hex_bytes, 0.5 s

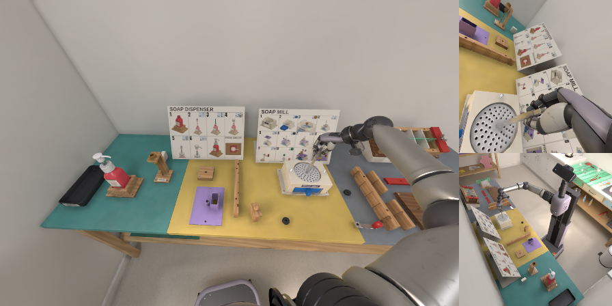R 375 458 446, -1 100 0, -66 0 75, 3, tips 13 32 105, 20 51 106, 6 44 105, -9 36 47. Base. Head -12 46. Camera 682, 0 72 70, 100 0 0

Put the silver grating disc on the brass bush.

800800800800800800D8A7F375281D81A8A981E7FF856807800800800800800800800800
